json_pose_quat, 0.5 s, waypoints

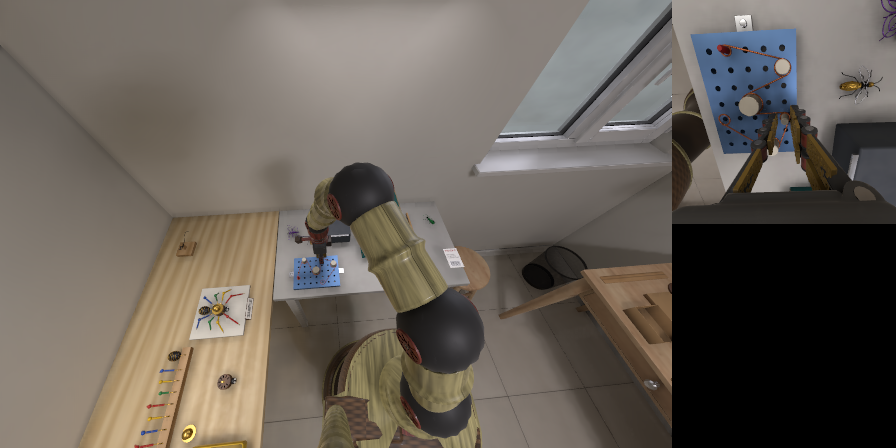R 496 275 40, -1 0 -100, 99 11 -1, 21. Base. Camera 50 198 952, 57 2 -82, 3 -100 0
{"arm": {"position": [0.496, 0.275, 0.040], "rotation": [0.001, -0.666, -0.746, 0.003], "gripper": 0.021}, "base": [0.000, 0.000, 0.000]}

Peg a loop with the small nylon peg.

{"arm": {"position": [0.525, 0.270, 0.101], "rotation": [-0.001, -0.666, -0.746, 0.002], "gripper": 0.029}}
